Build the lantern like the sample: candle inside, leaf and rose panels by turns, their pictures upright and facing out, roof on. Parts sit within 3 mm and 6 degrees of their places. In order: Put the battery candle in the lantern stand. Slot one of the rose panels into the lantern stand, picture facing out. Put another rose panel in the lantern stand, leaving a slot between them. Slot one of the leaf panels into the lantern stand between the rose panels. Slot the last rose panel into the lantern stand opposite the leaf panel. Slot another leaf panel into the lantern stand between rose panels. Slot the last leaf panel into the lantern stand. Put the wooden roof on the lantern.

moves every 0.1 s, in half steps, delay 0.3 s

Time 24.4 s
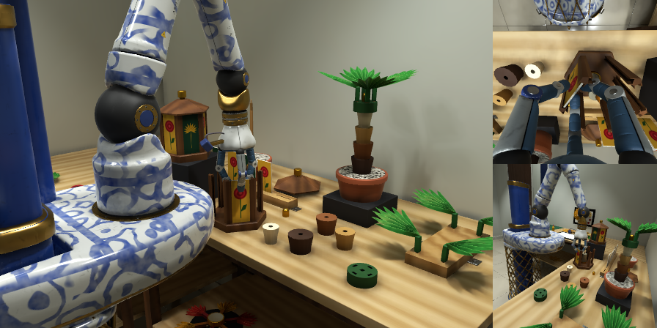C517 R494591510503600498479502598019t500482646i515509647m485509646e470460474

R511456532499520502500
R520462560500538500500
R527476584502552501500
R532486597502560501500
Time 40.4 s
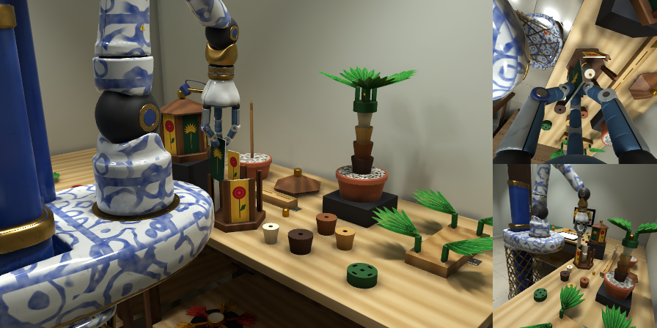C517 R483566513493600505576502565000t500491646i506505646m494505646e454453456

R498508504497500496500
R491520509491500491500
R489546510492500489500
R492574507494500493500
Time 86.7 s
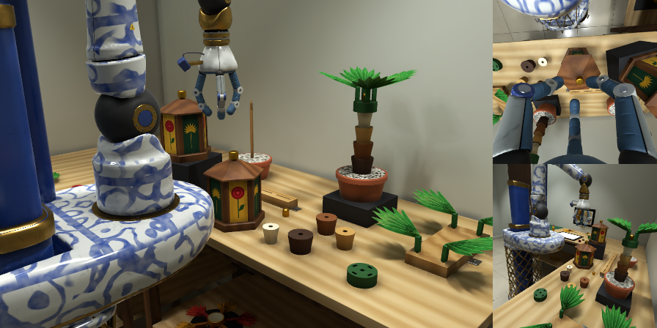C517 R484548513500600503485497599041t500472647i525514646m475514646e446452447

done
